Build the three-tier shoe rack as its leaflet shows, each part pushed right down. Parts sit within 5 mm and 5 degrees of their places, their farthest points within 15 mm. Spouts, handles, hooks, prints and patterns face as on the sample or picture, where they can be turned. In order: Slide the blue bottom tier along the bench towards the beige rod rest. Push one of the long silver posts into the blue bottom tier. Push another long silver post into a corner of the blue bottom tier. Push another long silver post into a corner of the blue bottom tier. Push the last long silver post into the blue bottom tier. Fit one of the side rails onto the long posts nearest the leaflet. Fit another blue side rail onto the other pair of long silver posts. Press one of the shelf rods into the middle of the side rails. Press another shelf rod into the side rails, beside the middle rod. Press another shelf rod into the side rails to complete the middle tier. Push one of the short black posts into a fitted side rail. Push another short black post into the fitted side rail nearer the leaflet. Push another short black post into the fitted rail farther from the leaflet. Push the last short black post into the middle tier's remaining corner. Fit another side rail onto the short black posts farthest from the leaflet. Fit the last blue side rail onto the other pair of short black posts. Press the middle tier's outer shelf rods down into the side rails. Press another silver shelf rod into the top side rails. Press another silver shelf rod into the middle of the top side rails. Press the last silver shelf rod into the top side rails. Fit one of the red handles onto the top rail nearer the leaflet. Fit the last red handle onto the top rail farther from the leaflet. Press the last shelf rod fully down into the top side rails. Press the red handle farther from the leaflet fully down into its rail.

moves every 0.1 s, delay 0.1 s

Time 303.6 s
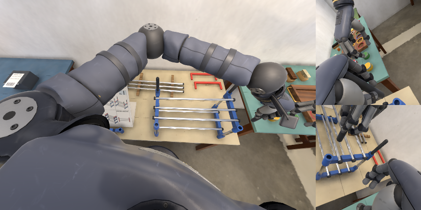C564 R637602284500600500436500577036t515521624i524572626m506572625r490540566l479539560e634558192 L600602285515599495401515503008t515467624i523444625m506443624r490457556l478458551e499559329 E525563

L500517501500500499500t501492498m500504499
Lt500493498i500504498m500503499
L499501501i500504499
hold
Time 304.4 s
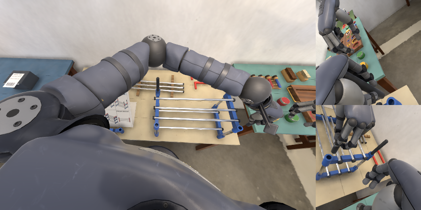C564 R638602284500600500436500577036t515521624i524572626m506572625r490540566l479539560e634558192 L601610285514599495401514504009t515467624i524445625m506442625r490457556l478458551e500563328 E525563

L500518500e501518494
L500511500
L499506500
L499503500
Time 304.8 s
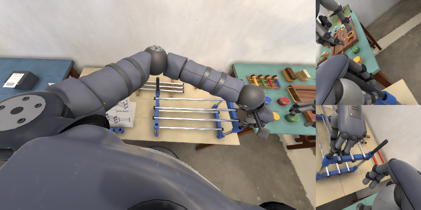C564 R637602284500600500436500577036t515521624i524572626m506572625r490540566l479539560e634558192 L600618284510599496401510504009t515467624i524445625m506442625r490457556l478458551e500570326 E525563

hold
L500503500
L500505500
hold
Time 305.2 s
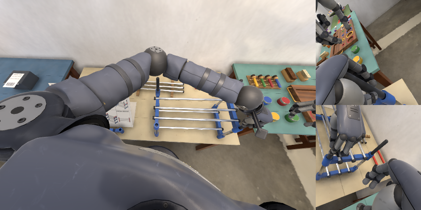C564 R637602284500600500436500577036t515521624i524572626m506572625r490540566l479539560e634558192 L600619285510599496401510504009t515467624i524445625m506442625r490457556l478458551e500570326 E525563

hold
L499503500501500498500t501491497i499505498m500504498
L500505500501500496500t501493498i499504499m500503499
L499509501t501492498m500504499
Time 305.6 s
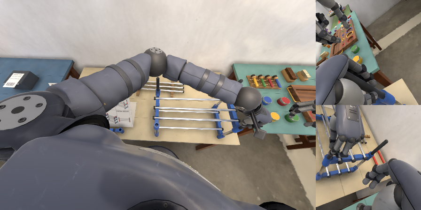C564 R637602284500600500436500577036t515521624i524572626m506572625r490540566l479540560e634558192 L600620284513599497401513504008t515467624i524445625m506442624r490457556l478458551e499572326 E525563

L499514501t501491498i499504499l501500500e496515497
L499517502t501490497i499505498m500505498e496519495
L499521502500499502500e497518494
L498525503t501490497e498515494
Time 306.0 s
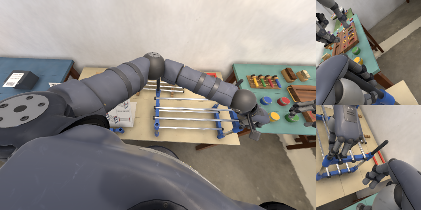C564 R638601284500600500436500577036t515521624i524572626m506572625r490540566l479539560e635558193 L601622285515599497401515504008t515466624i524445625m506442625r490457556l478458551e498576325 E525563

L498526503
L498526504500500503500
L497528504
L497529504
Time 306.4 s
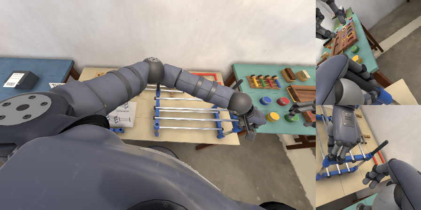C563 R638601284500600500436500577036t515521624i524572626m506572625r490540566l479539560e635558193 L601626285515599497401515504007t515466624i524445625m506442624r490457556l478458551e499579324 E525563

hold
hold
L499519503t501495499i499503499m500502499
L500509502t500499500i500499500m500501500
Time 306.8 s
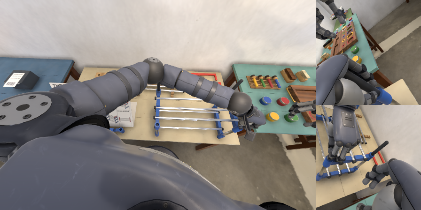C563 R638601284500600500436500577036t515521624i524572626m506572625r490540566l479540560e636558193 L601626285515599497401515505007t515466624i524445625m506442624r490457556l478458551e499579324 E525563

L501505501499500502500t500502500i500499500m500499500
L500499501t500503500i500498500m500498500
L499486501t500504500i500496500m500496500
L500470500t500508500i501488500m500492500r500501502l500501501
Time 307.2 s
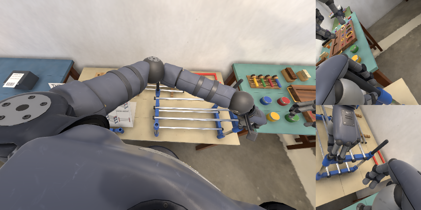C564 R637602284500600500436500577036t515521624i524572626m506572625r490540566l479540560e634558192 L600624285513599497401513505013t515468624i524442625m506439625r490457556l478458551e498577324 E525563

L500458499i500487500m500491500r500502505l500502504e505474507
L500453499i499491500r500501504l500501503e505469508
L499456500t500502500i499497500r500503504l501501506e504462509
L497461501499499501500r500502504e501466508
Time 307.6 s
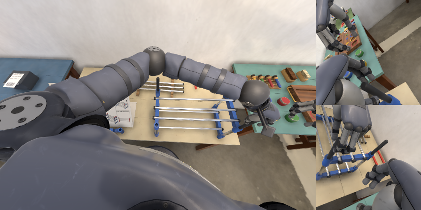C564 R637602284500600500436500577036t515521624i524572626m506572625r490540566l479539560e634558192 L600606285513599497401513504031t515475624i524429625m506430625r490458560l478460555e500564328 E525563

L487462506496493503500e494480508
L474463511493487504500r500500502
L462476516492482505500r500500502l500500501
L453490520491479506500
